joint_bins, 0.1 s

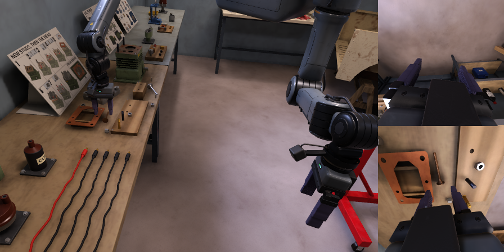R joints 55 57 -96 83 -52 -14 -116, 404 -397 64, 0 0 -100, -75 66 0, 49. L joints -3 -2 31 113 19 -105 70, 361 441 193, 13 -4 -99, 87 48 9, 94. Torso joints 627. Base. Camera 880 488 673, -63 -54 -57, -69 72 8

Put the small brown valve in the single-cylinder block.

127 129 128 128 129 128 127 39 128 128 128 128 128 128 128 255 128 128 128 128
